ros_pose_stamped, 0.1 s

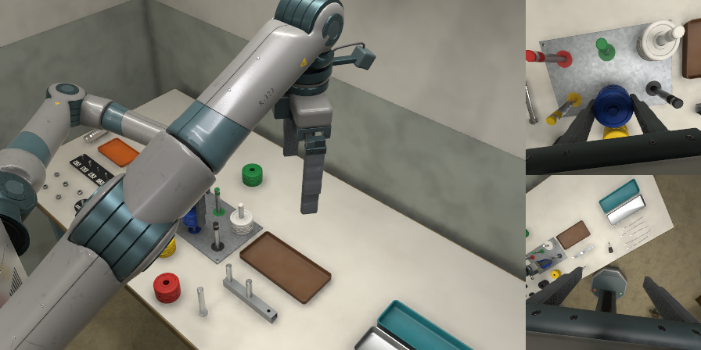R 631 25 643, 0 0 -100, 0 -100 0, 128. L 440 540 67, -1 0 -100, 62 -79 -1, 69. Camera 476 -579 1183, 12 75 -66, 99 -16 0
right_pose: {position: {x: 0.6308, y: 0.0250, z: 0.6428}, orientation: {x: 1.000, y: 0.000, z: -0.001, w: 0.001}}
right_gripper: {position: 0.1280}
left_pose: {position: {x: 0.4404, y: 0.5397, z: 0.0674}, orientation: {x: -0.945, y: -0.327, z: 0.003, w: 0.002}}
left_gripper: {position: 0.0694}

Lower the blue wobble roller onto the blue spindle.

right_pose: {position: {x: 0.6308, y: 0.0247, z: 0.6430}, orientation: {x: 1.000, y: 0.000, z: 0.000, w: 0.000}}
left_pose: {position: {x: 0.4397, y: 0.5401, z: 0.0352}, orientation: {x: -0.945, y: -0.327, z: 0.001, w: 0.002}}
left_gripper: {position: 0.0593}
